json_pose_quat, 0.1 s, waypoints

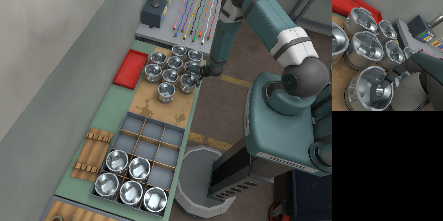R 333 -317 125, -7 -3 -100, 71 -71 -3, 80, tips 15 -1 124, 21 65 125, 4 125 121. Base. Camera 391 491 1069, 3 -51 -86, -96 -27 12
{"arm": {"position": [0.333, -0.317, 0.125], "rotation": [0.001, 0.923, 0.382, -0.038], "gripper": 0.080, "thumb": [0.015, -0.001, 0.124], "index": [0.021, 0.065, 0.125], "middle": [0.004, 0.125, 0.121]}, "base": [0.000, 0.000, 0.000]}

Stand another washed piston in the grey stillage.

{"arm": {"position": [0.344, -0.319, 0.098], "rotation": [0.002, 0.923, 0.382, -0.039], "gripper": 0.081, "index": [0.021, 0.064, 0.126]}, "base": [0.000, 0.000, 0.001]}
